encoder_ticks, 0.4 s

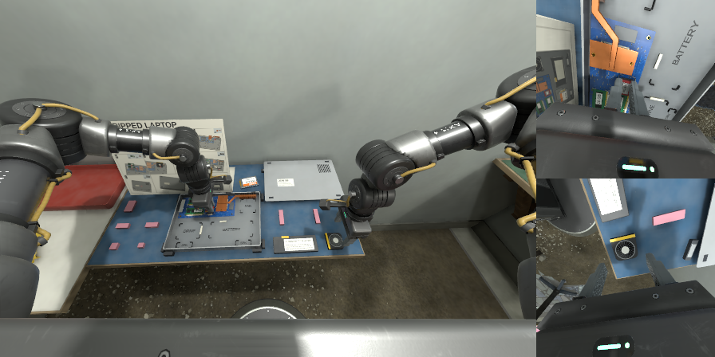R joints 102 31 -126 134 -60 -12 -86, 375 -231 89, 1 0 -100, 100 5 1, 68. L joints 91 28 -115 104 -66 -6 -103, 488 214 45, 1 0 -100, -100 -4 -1, 14. Torso joints 775. Base. Head 0 50. Camera 127 0 644, 64 0 -77, 0 -100 0
3212,2396,611,3567,1360,1909,1065,68,3079,2368,738,3235,1301,1983,879,14,775,0,0,2048,2049,2620

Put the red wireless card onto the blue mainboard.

3210,2396,610,3567,1360,1908,1065,68,3075,2369,737,3232,1303,1980,876,8,775,0,0,2048,2049,2619
